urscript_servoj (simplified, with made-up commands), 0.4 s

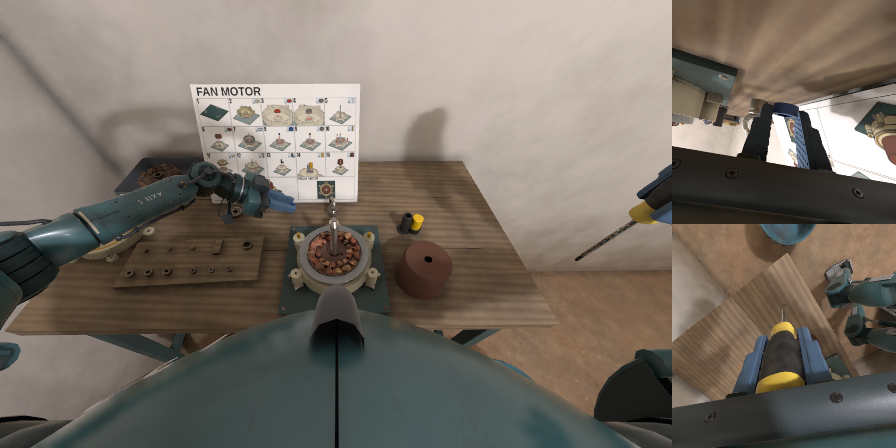R joints 122 87 -90 119 -71 115 -33, 310 -390 292, 1 3 -100, -94 35 0, 29. L joints 58 44 -73 79 -63 45 -66, 557 126 38, 23 -77 -59, 96 28 0, 24. Torso joints 389. Base. Head 0 50. Camera 107 0 492, 64 0 -77, 0 -100 0
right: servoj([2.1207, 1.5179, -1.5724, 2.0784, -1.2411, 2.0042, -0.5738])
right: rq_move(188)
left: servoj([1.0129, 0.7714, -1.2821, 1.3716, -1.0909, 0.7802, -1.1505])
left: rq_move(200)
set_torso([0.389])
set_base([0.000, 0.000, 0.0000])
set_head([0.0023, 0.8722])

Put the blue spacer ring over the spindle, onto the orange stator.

right: rq_move(254)
left: servoj([1.1132, 0.9216, -1.3341, 1.7470, -1.2151, 0.7409, -0.8544])
left: rq_move(254)
set_base([0.000, 0.000, -0.0001])
